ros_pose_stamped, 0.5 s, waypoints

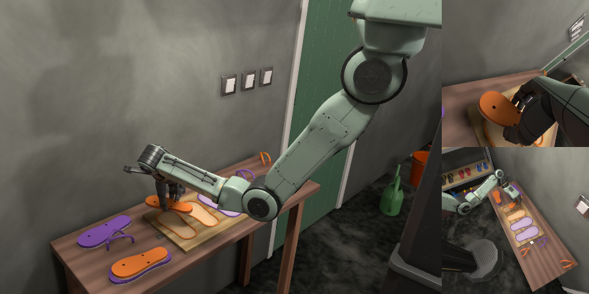R 647 9 890, -4 -4 -100, 33 -94 2, 49, tips 20 21 149, 30 90 150, 8 88 150, -14 51 67. Camera -122 769 1616, 54 -73 -43, -79 -62 5
pose: {position: {x: 0.6469, y: 0.0092, z: 0.8896}, orientation: {x: 0.986, y: 0.166, z: -0.020, w: 0.015}}
gripper: {position: 0.0493}
thumb: {thumb_x: 0.0197, thumb_y: 0.0207, thumb_z: 0.1489}
index: {index_x: 0.0305, index_y: 0.0903, index_z: 0.1501}
middle: {middle_x: 0.0083, middle_y: 0.0878, middle_z: 0.1496}
ring: {ring_x: -0.0135, ring_y: 0.0513, ring_z: 0.0673}

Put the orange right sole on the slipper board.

pose: {position: {x: 0.5961, y: -0.0676, z: 0.8747}, orientation: {x: 0.998, y: -0.053, z: -0.029, w: 0.015}}
gripper: {position: 0.0346}
thumb: {thumb_x: 0.0204, thumb_y: 0.0302, thumb_z: 0.1478}
index: {index_x: 0.0299, index_y: 0.0850, index_z: 0.1494}
middle: {middle_x: 0.0081, middle_y: 0.0840, middle_z: 0.1487}
ring: {ring_x: -0.0135, ring_y: 0.0505, ring_z: 0.0679}
